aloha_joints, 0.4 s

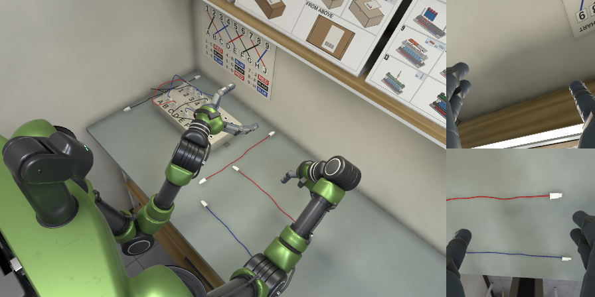R joints -4 41 85 53 -111 122, 653 -78 166, -1 14 -99, -1 -99 -14, 123, tips 0 -71 146, 12 69 147, -12 69 147. L joints -18 13 139 124 59 84, 617 164 394, 99 -9 -14, 15 84 51, 122, tips 0 70 145, 12 -69 147, -12 -69 147. Torso joints 519. Base. Camera 5 -455 1218, 43 49 -76, 75 -66 0
[-0.309, 0.232, 2.420, 2.164, 1.032, 1.466, 0.96, 0.000, 0.070, 0.145, 0.012, -0.069, 0.147, -0.012, -0.069, 0.147, -0.074, 0.724, 1.486, 0.916, -1.938, 2.126, 0.97, 0.000, -0.071, 0.146, 0.012, 0.069, 0.147, -0.012, 0.069, 0.147, 0.519, 0.000, 0.000, 0.000]

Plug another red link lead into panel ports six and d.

[-0.274, 0.021, 2.290, 1.661, 0.553, 1.702, 0.96, 0.000, 0.070, 0.145, 0.012, -0.068, 0.146, -0.012, -0.068, 0.147, -0.073, 0.694, 1.473, 0.902, -1.908, 2.095, 0.97, 0.000, -0.070, 0.146, 0.012, 0.069, 0.147, -0.012, 0.068, 0.147, 0.519, 0.000, 0.000, 0.000]
